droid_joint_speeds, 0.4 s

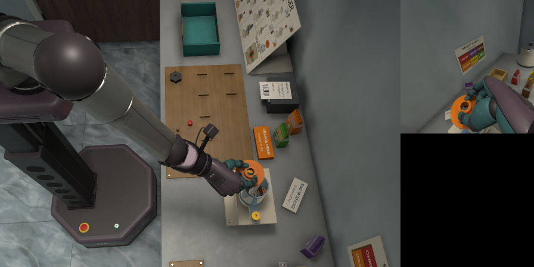R joints 46 58 15 106 -16 -39 54, 599 -241 292, 69 35 -64, 46 -89 1, 13, tips 15 27 124, 15 66 125, 6 45 63, -10 42 56, -22 42 51. Torso joints 944. Base. Camera 437 -541 1163, 4 43 -90, 100 -6 1

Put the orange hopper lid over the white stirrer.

[0.02, 0.05, 0.03, -0.15, -0.10, 0.12, 0.04, 1.00, 0.000, 0.000, 0.000, 0.000, 0.000, 0.000, 0.000, 0.000, 0.000, 0.000, 0.000, 0.000, 0.000, 0.000, 0.000, 0.000, 0.000, 0.000, 0.000]
